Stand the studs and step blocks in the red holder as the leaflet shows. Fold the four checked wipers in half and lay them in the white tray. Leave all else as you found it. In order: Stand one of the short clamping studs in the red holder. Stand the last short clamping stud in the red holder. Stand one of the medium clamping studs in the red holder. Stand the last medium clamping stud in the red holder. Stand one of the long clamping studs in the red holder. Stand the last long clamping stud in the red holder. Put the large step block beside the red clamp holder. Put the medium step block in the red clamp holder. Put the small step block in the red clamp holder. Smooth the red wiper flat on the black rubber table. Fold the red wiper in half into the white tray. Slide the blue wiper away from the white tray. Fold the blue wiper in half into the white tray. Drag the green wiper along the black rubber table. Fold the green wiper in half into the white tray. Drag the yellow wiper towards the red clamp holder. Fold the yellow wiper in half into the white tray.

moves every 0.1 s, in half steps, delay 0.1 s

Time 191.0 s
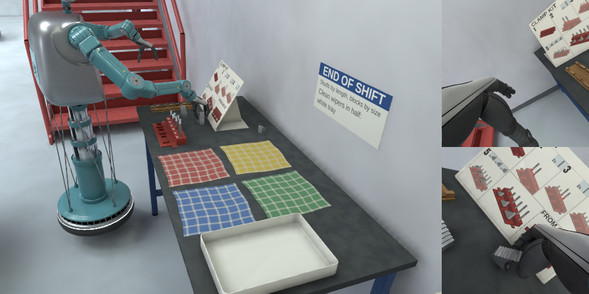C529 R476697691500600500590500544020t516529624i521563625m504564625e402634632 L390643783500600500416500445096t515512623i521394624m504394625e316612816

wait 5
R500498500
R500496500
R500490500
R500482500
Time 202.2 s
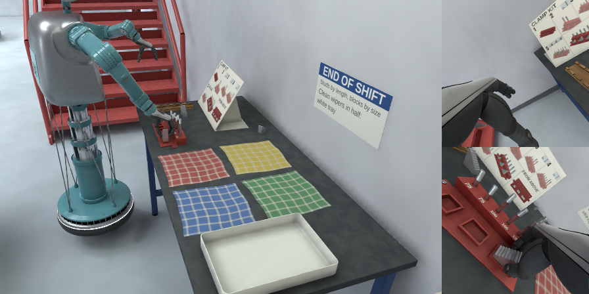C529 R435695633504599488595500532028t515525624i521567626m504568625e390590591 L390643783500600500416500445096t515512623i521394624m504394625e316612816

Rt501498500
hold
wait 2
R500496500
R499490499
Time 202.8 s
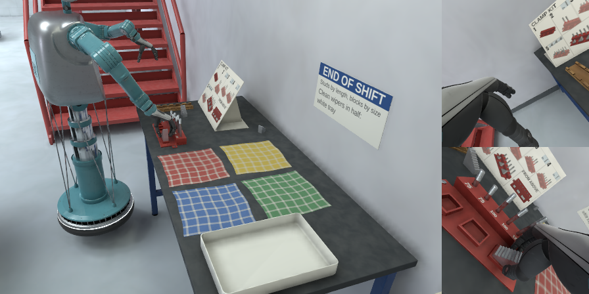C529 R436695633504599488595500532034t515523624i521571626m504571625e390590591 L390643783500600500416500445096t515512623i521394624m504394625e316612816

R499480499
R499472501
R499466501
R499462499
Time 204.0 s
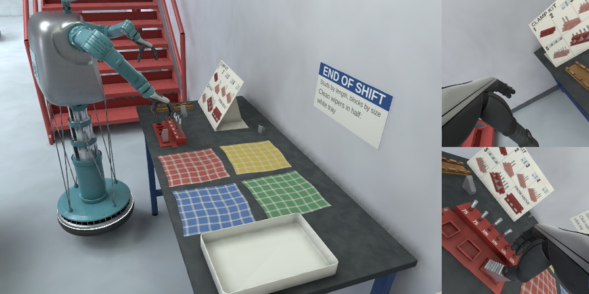C529 R433674640504599490594500533038t515521624i521573626m504573625e384577588 L390643783500600500416500445096t515512623i521394624m504394625e316612816

R500480571504496502500
R504488572504498502500t500499500i500501500m500501500
R508494577504498502500
R509498578504498502500t500498500i500501500m500501500
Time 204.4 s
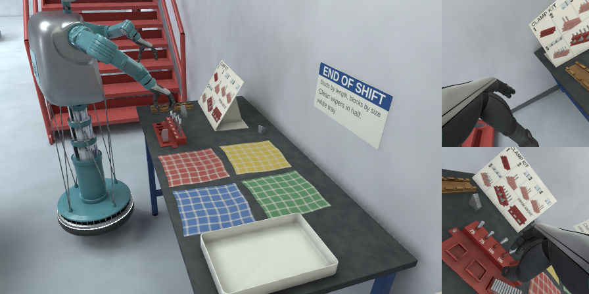C529 R433669655503600492594500535039t515520624i521574626m504574625e389583590 L390643783500600500416500445096t515512623i521394624m504394625e316612816

R511500577504498502500t500499500m500501500
R511502577503498500500t500499500i500501500m500501500
R511500577503498500500
R511500577503496500500
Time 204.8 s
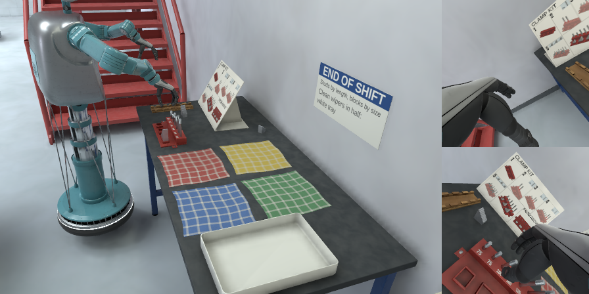C529 R435669671502600495593500537042t515519624i521575626m504575625e397595597 L390643783500600500416500445096t515512623i521394624m504394625e316612816

R515502576503496500500
R517506574504498502500
R521512573e531542558
R527516571503498500500
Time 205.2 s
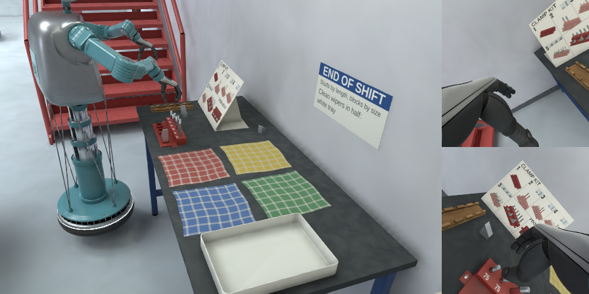C529 R438670687501600497592500539042t515519624i521575626m504575625e404607607 L390643783500600500416500445096t515512623i521394624m504394625e316612816

R530520568
R531522566
R531524566503498500500
R530522565
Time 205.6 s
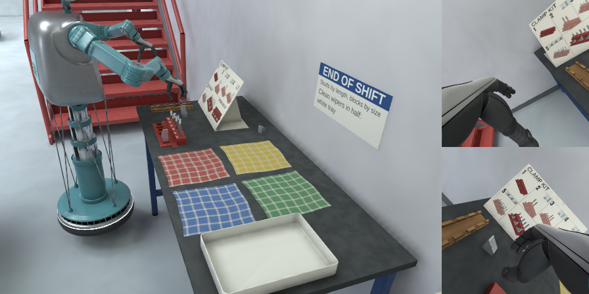C529 R444673702501600498592500539042t515519624i521575626m504575625e409615621 L390643783500600500416500445096t515512623i521394624m504394625e315612816

R526524555
R521524543
R514522528
R508520515
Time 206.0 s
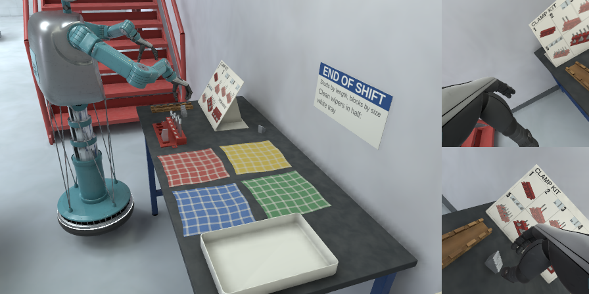C529 R449679714500600499592500540042t515519624i521575626m504575625e411621632 L390643783500600500416500445096t515512623i521394624m504394625e315612816

R503516506
R500510500
hold
R500500500501500501500
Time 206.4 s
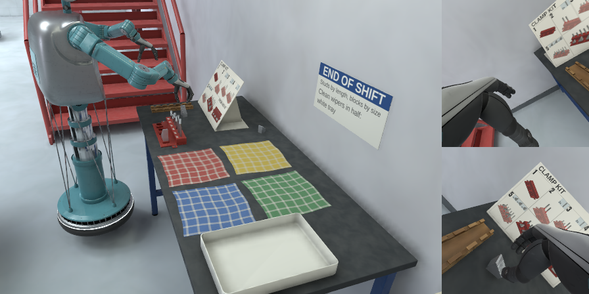C529 R450682716500600499592500540042t515519624i521575626m504575625e411623635 L390643783500600500416500445096t515512623i521394624m504394625e315612816

R500500500
hold
hold
R500504500
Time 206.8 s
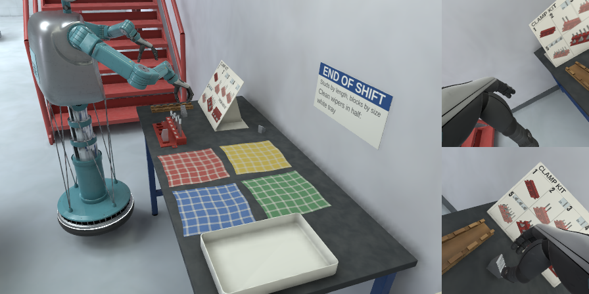C529 R450682716500600500592500540042t515519624i521575626m504575625e411623635 L390643783500600500416500445096t515512623i521394624m504394625e315612816

R500510500
R500520500
R500528500
R500534500
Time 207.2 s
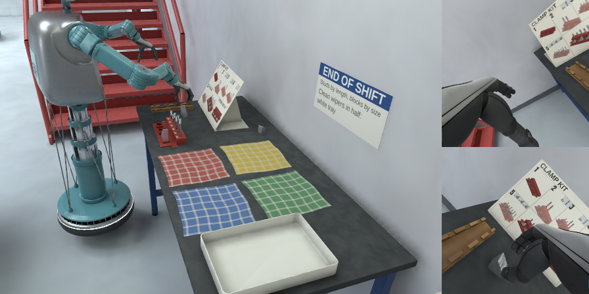C529 R450685715500600500592500540042t515519624i521575626m504575625e410624635 L390643783500600500416500445096t515512623i521394624m504394625e315612816

R501534499e498508504
R500534497
R501530499
R500524500
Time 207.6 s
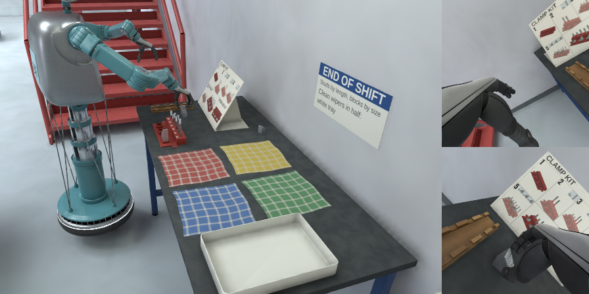C529 R450692715500600500592500540042t515519624i521575626m504575625e410626636 L390643783500600500416500445096t515512623i521394624m504394625e316612816

R500522500
R500520500
R500516500
R500510500
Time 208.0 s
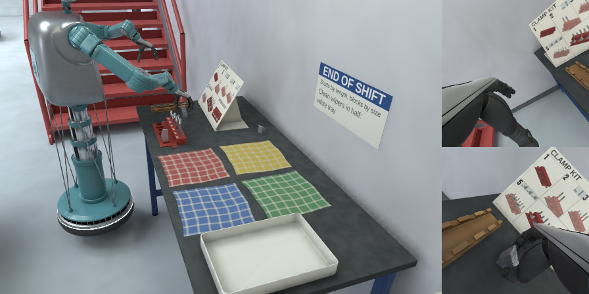C529 R451697715500600500592500540042t515519624i521575626m504575625e409628637 L390643783500600500416500445096t515512623i521394624m504394625e316612816

R500506500
R500504500
hold
hold
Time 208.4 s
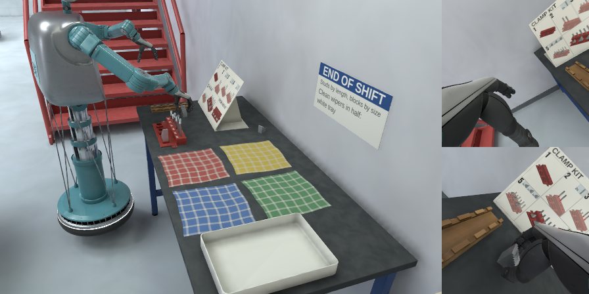C529 R451698715500600500592500540042t515519624i521575626m504575625e408628638 L390643783500600500416500445096t515512623i521394624m504394625e316612816

hold
Rt500505500i500494500m500495500
hold
Rt500505500i500494500m500495500
Rt500504500i500494500m500495500
Rt500504500i500494500m500495500
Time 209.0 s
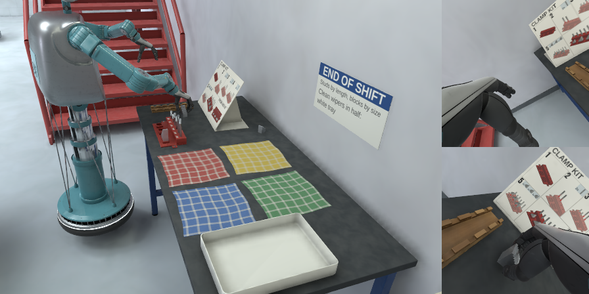C529 R451698715500600500592500540031t515523624i521569626m504570625e408628638 L390643783500600500416500445096t515512623i521394624m504394625e316612816

Rt500504500i500494500m500495500
Rt500504500i500498500m500495500
Rt500505500m500495500
Rt500501500i500497499m500500499
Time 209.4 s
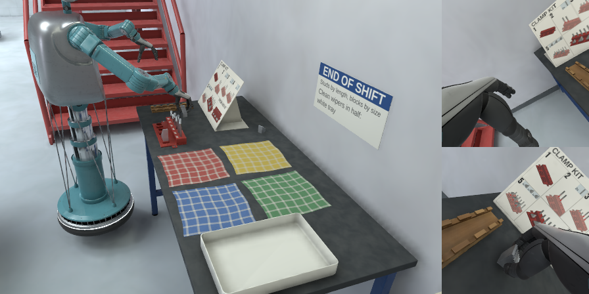C529 R451698715500600500592500540023t515527625i521564626m504565625e408628638 L390643783500600500416500445096t515512623i521394624m504394625e316612816

Rt501510497i499491497m500498498
Rt501518494i499485495m500495497
Rt502524492i499483494m500492497
hold
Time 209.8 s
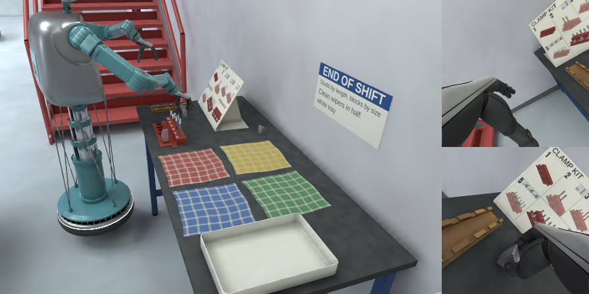C529 R451698715500600500592500540021t515528624i521563625m504564624e408629638 L391643783500600500416500445096t515512623i521394624m504394625e316612816

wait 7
R500498500
R500494500
R500488500
R500482500
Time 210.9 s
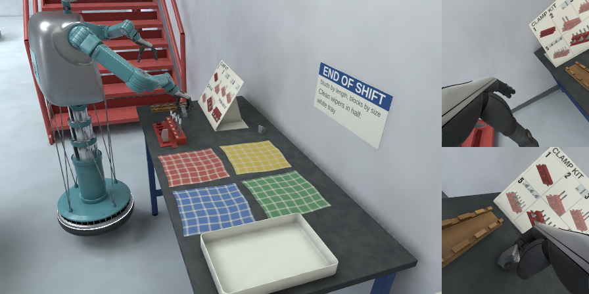C529 R450698715500600500592500540020t515529624i521563625m504564624e408628637 L391643783500600500416500445096t515512623i521394624m504394625e316612816

R500474500500496500500
R500464500500494500500
R500454500500490500500
R499450501500488500500
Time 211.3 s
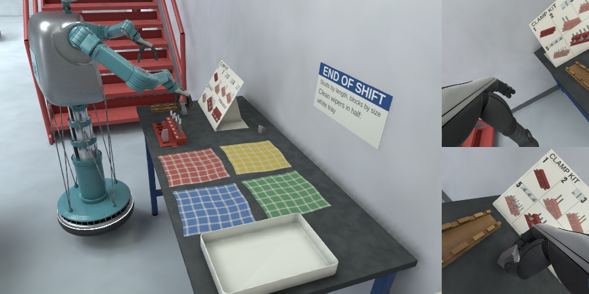C529 R450693715500600500591500542020t515529624i521563625m504564624e409626636 L391643783500600500416500445096t515512623i521394624m504394625e316612816

R497452500500484500500
R494456497500480500500
R490462495500476500500e508468476
R486470494500472500500
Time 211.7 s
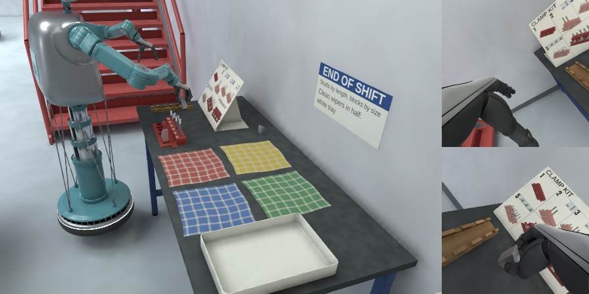C529 R450683715500600500585500552020t515529624i521563625m504564624e411622632 L391643783500600500416500445096t515512623i521394624m504394625e316612816

R483480494500470500500
R479486492500468500500
R478490491500468500500
R476490492500468500500
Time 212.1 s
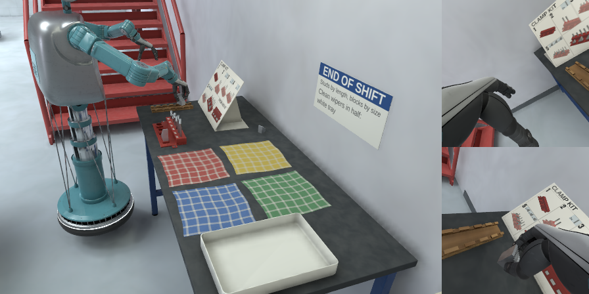C529 R446679714500600500572500569020t515529624i521563625m504564624e411616627 L391643783500600500416500445096t515512623i521394624m504394625e315612816

R478490491500466500500
R478490491500466500500
R478490491500466500500
R478490491500466500500
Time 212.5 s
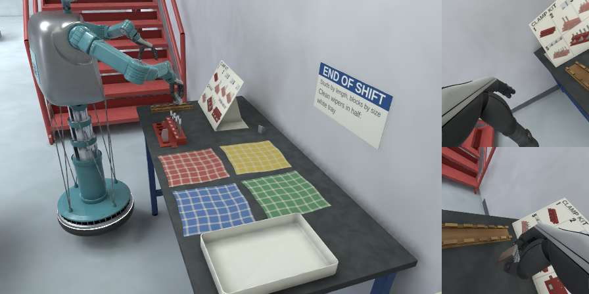C529 R442677712501600500553500585020t515529624i521562625m504564624e411613622 L391643783500600500416500445096t515512623i521394624m504394625e316612816

R476490492499466501500
R478490491499468501500
R476490492500466500500
R478492491500466500500
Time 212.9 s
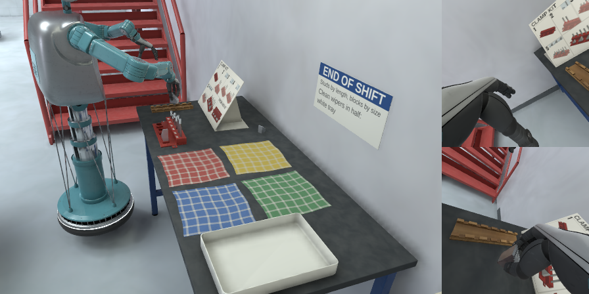C529 R437675710500600500531500595020t515529624i521562625m504564624e411609620 L391643783500600500416500445096t515512623i521394624m504394625e316612816

R479492489500466500500
R481492488500466500500
R481492482500466500500
R484494479500466500500
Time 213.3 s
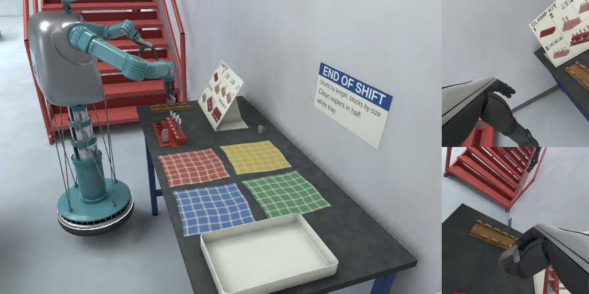C529 R432674708501600500507500600020t515529624i521562625m504564624e411608618 L391643783500600500416500445096t515512623i521394624m504394625e316612816

R487496477499466501500
R487498474499466501500e500490494
R488496473500466500500
R490496471500466500500
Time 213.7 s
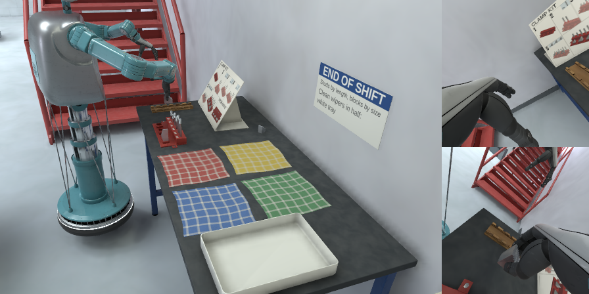C529 R429673703500600500482500598020t515529624i521562625m504564624e410606616 L391643783500600500416500445096t515512623i521394624m504394625e316612816

R490496471500466500500
R490498471500466500500
R488498473500468500500t503523492m501494499
R488498473500466500500
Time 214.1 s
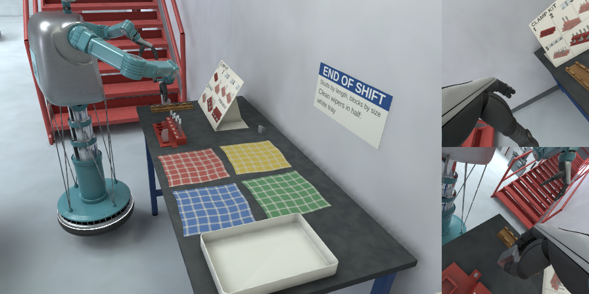C529 R427673696500600500456500590020t515529624i521562625m504564624e409605615 L391643783500600500416500445096t515512623i521394624m504394625e316612816

R490496471499466499500
R490496471497466500500
R488498473499468501500
R488498473500466500500
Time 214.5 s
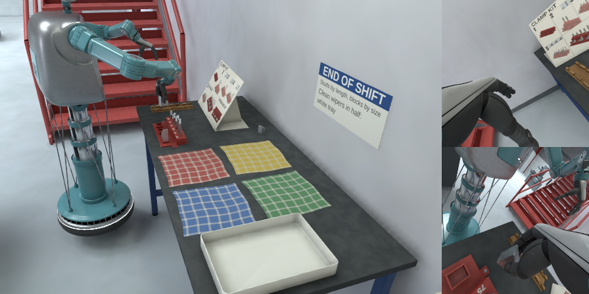C529 R425673691501600500438500578020t515529624i522563625m505564626e409605615 L391643783500600500416500445096t515512623i521394624m504394625e316612816

R488498473500466500500
R490496471500466500500m500493497
R490498471500468500500
R493498471500468500500
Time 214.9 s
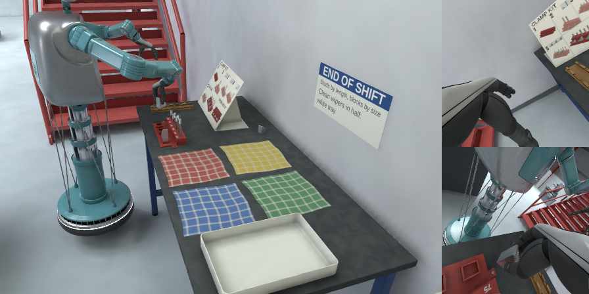C529 R423673685500600500420500561020t515529624i522563625m505564626e409605615 L391643783500600500416500445096t515512623i521394624m504394625e316612816

R496500469497466500500
R500500465497466500500
R504502463499466501500
R507502461500466500500e504494504
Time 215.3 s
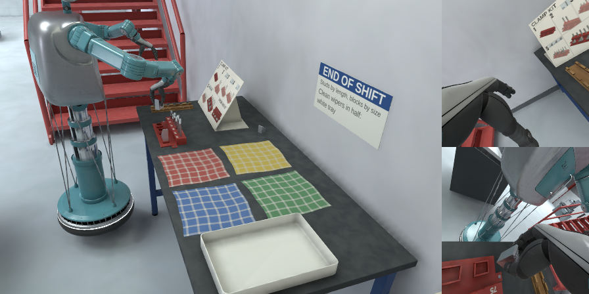C529 R422673677500600500407500537020t515529624i522563625m505564625e410606615 L391643783500600500416500445096t515512623i521394624m504394625e316612816

R507504461500466500500e504494504
R509504459500468500500e503492500
R510504461499468501500e501498501
R512502459499468499500
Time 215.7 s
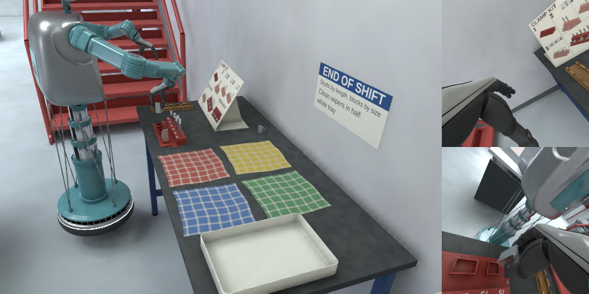C529 R423674670500600500401500516020t515529624i522563625m505564625e410604615 L390643783500600500416500445096t515512623i521394624m504394625e315612816

R512504459499466499500
R510506458499466499500
R510506461499468501500
R509508465499470501500
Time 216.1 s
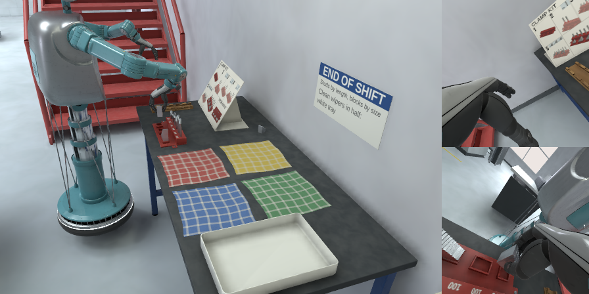C529 R426675661500600500400500492020t515529624i522563625m505564625e410604615 L390643783500600500416500445096t515512623i521394624m504394625e315612816

R508514471500476500500
R507522478500482500500t504523492
R504530483500488500500
R500534492499492499500
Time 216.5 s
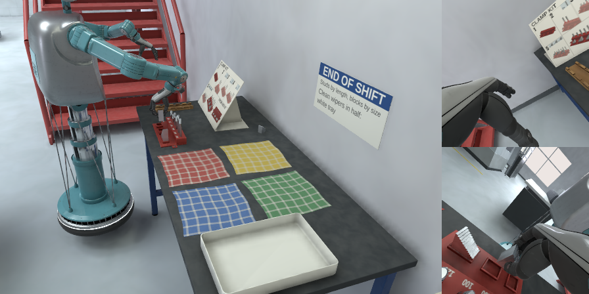C529 R428679655500600500403500474020t515529624i522563625m505564625e410605615 L390643783500600500416500445096t515512623i521394624m504394625e315612816

R500536497
R500534500
R500530500
R500526500
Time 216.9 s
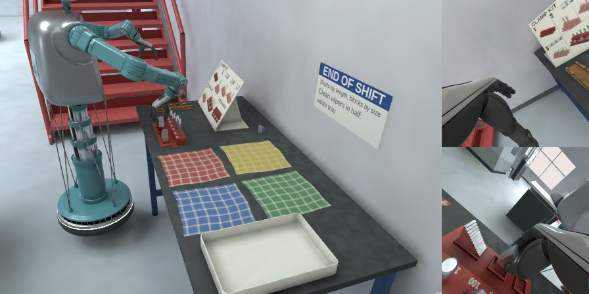C529 R428687653500600499404500470020t516529624i522563625m505564625e410608617 L390643783500600500416500445096t515512623i521394624m504394625e315612816

R500520500
R499514501
R500508500
R500504500
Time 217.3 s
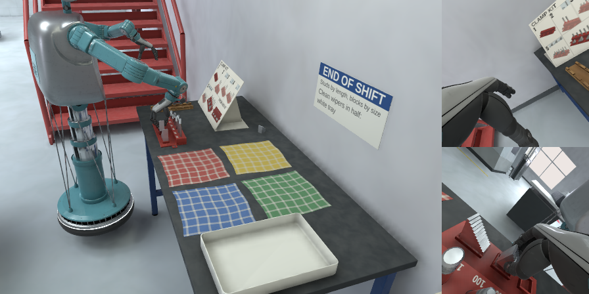C529 R428691653500600499404500471020t516529624i522563625m505564625e410611619 L391643783500600500416500445096t515512623i521394624m504394625e315612816

hold
hold
R500498500
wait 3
R500498500501500501500
R500498500503498503500
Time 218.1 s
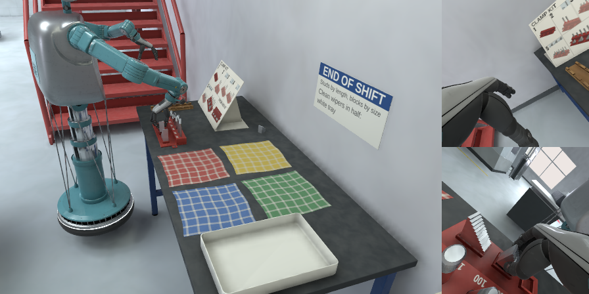C529 R428692653500600499404500471020t516529624i522563625m505564625e410611619 L391643783500600500416500445096t515512623i521394624m504394625e315612816

R500500500506498503500
hold
R500500500504500502500
R501500501503500503500
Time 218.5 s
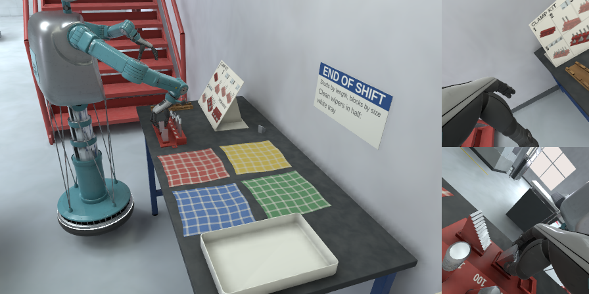C529 R428692654499600502405499470020t516529624i522563625m505564625e410611619 L391643783500600500416500445096t515512623i521394624m504394625e315612816

R501502499503500503500
R500502500
R500504500
R499504501
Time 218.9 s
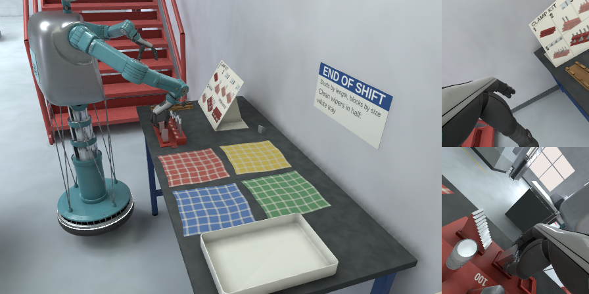C529 R428693654497600504405498470020t516529624i522563625m505564625e410612619 L391643783500600500416500445096t515512623i521394624m504394625e315612816

R500506500
R500504500
R500504500
R500504500
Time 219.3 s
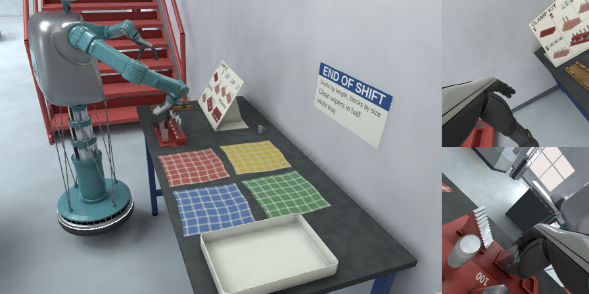C529 R428695654497600504405498470020t516529624i522563625m505564625e410612620 L391643783500600500416500445096t515512623i521394624m504394625e315612816

R500506500
R500504500t502523492i499485495m500493496
R500504500
R500504500
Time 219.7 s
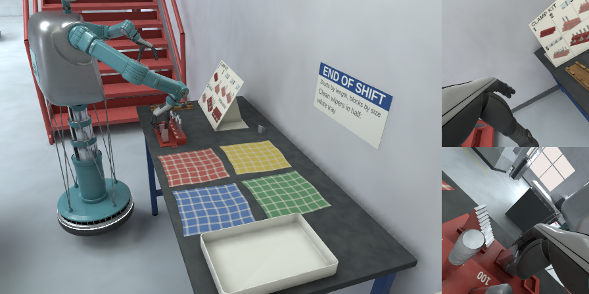C529 R428696654497600504405498470020t516529624i522563625m505564625e410613620 L391643783500600500416500445096t515512623i521394624m504394625e315612816

hold
R500498500
hold
hold
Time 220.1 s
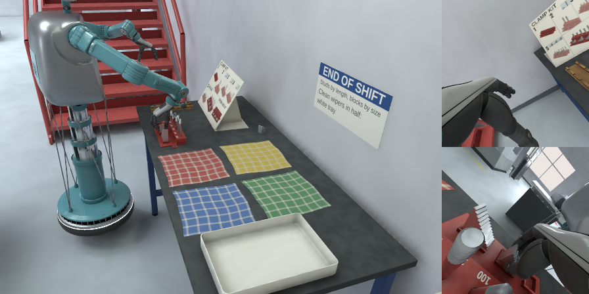C529 R428696654497600504405498470020t515529624i522563626m504564625e410613621 L391643783500600500416500445096t515512623i521394624m504394625e315612816

hold
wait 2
Rt502521492m500493497
R500502500t501510497i499493498m500496499
Rt500499500i500501500m500501500
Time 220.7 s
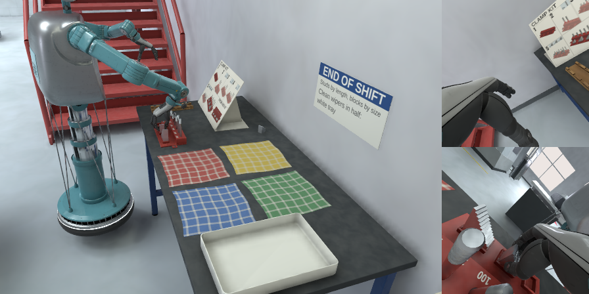C529 R428696654497600504405498470020t515529624i522563626m504564625e410613621 L390643783500600500416500445096t515512623i521394624m504394625e315612816

R500500500
Rt500499500i500502500m500502500
Rt500499500i500502500m500502500
Rt500497500i500503500m500503500
Rt500495500i500506500m500505500
hold
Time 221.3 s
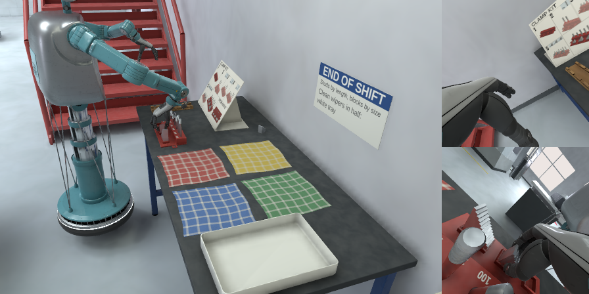C529 R428696654497600504405498470026t515526624i522566626m504567625e410613621 L390643783500600500416500445096t515512623i521394624m504394625e315612816

hold
Rt500499500
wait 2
R500496500
R500490500
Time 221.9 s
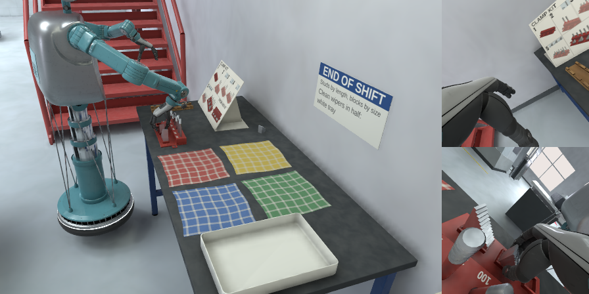C529 R428696654497600504405498470035t515522624i522571626m504571625e410613621 L390643783500600500416500445096t515512623i521394624m504394625e315612816

R500480500
R500472500
R500466500
R500462500m500501500
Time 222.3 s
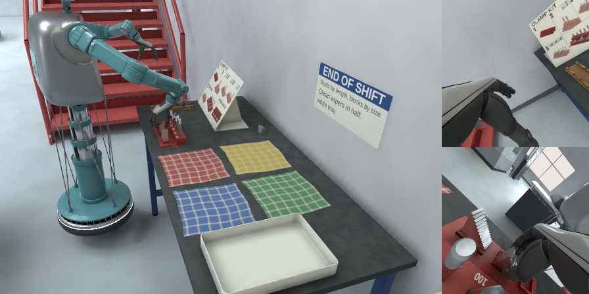C529 R428693654497600504405498470035t515522624i522571626m504571625e410612619 L390643783500600500416500445096t515512623i521394624m504394625e315612816

R500460500500502500500
R500462500500506500500t500499500i499502499m500502500
R500466500500512500500
R500470500499518501500t500498500i500502500
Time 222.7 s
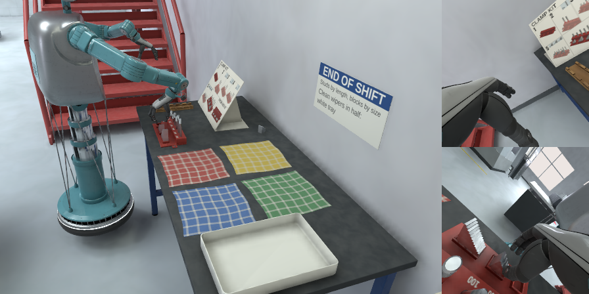C529 R428684654497600504404499471036t515522624i521572625m504572625e409608616 L390643783500600500416500445096t515512623i521394624m504394625e315612816

R500472500499526501500
R500474500499530501500t500498500i500502500m500502500
R500476500499532499500i500501500
R500476500499532499500t500498500i500502500
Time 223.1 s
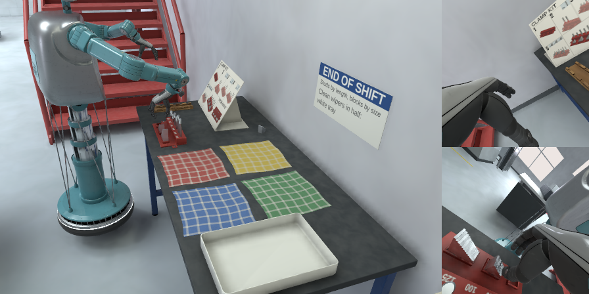C529 R428678654498600503401498488039t515520624i521574625m504574625e408605613 L390643783500600500416500445096t515512623i521394624m504394625e315612816

R500476500499532501500
R499476501499532501500t500498500m500502500
R500476500499534499500i500501500
R500476500499534499500t501498500i500502500
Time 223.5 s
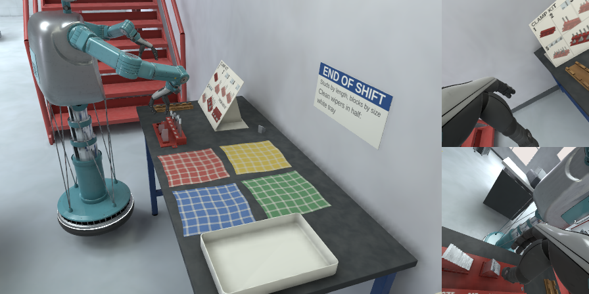C529 R428673654499600502401499515043t515518624i521576625m504576625e405601607 L391643783500600500416500445096t515512623i521394624m504394625e315612816

R499476499499532501500
R500476500499532501500t500498500i500502500m500501500
R500476500499532499500
R500476500499532499500
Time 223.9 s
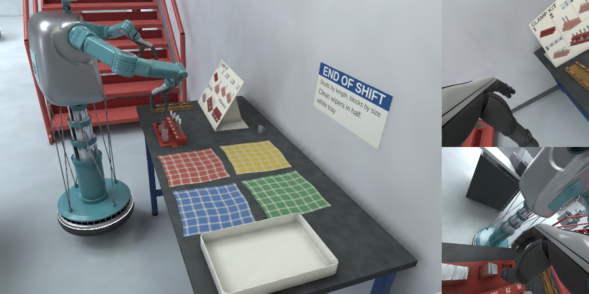C529 R428668654499600501406499535046t515516624i521578625m504577625e403599604 L390643783500600500416500445096t515512623i521394624m504394625e315612816

R500478500500528500500m500501500
R500482500500524500500
R500488500500518500500
R500492500500512500500
